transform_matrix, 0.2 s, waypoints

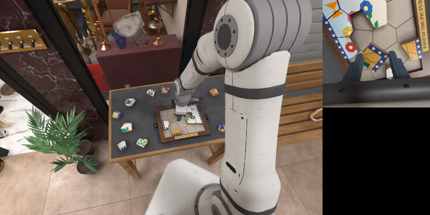R 382 275 71, 1 0 -100, -92 -39 -1, 46. Base. Head 26 57. Camera -13 181 739, 49 24 -84, 44 -90 0
matrix: 0.391 -0.920 0.007 0.382 -0.921 -0.391 0.003 0.275 0.000 -0.007 -1.000 0.071; gripper: 0.046
base: 0.000 0.000 0.000
head: 0.460 0.988

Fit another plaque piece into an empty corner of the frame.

matrix: 0.044 -0.999 0.005 0.323 -0.999 -0.044 0.008 0.284 -0.008 -0.005 -1.000 0.067; gripper: 0.041
head: 0.457 0.988
